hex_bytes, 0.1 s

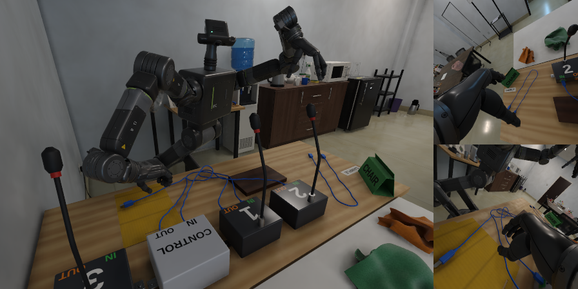R -200 404 588, 5 95 32, 60 -28 75, 29, tips 15 25 124, 21 68 125, 4 69 125, -12 69 121, -28 71 109. L 334 95 863, 0 100 0, -81 0 58, 96, tips 15 12 123, 21 -106 124, 4 -106 125, -13 -107 122, -28 -104 102. Base. Camera 1269, 0 40 91, 100 0 0

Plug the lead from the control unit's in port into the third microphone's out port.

8497E381985E82C728B3C800800800800800800800800800800800800800800800800800800800800800000800800800800800800800800800800800800800800800800800800
